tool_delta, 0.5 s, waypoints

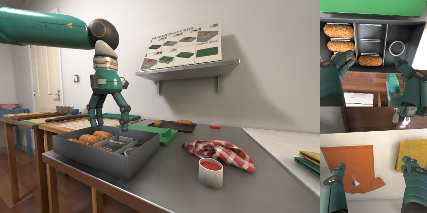R 566 -76 -29, 0 100 0, -91 0 40, 126, tips 0 -75 146, 12 74 147, -12 74 147. L -146 71 304, 0 100 6, 91 3 -42, 92, tips 0 55 145, 12 -54 147, -12 -54 147. Base. Head 24 4. Camera 161, 0 7 100, 100 0 0

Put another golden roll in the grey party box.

R499500500 L688562510501537499501t500501500i500500500m500499500 B500500500
